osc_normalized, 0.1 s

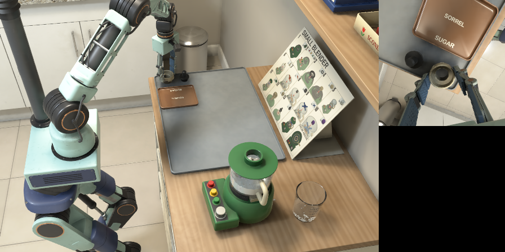R 375 407 48, 0 -1 -100, -75 -66 1, 57. Base. Camera 246 -964 1080, 12 71 -70, 99 -16 0

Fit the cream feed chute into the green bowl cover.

[0.000, 0.000, 0.000, 0.000, 0.000, 0.000, 0.72, 0.000, 0.000, 0.000]
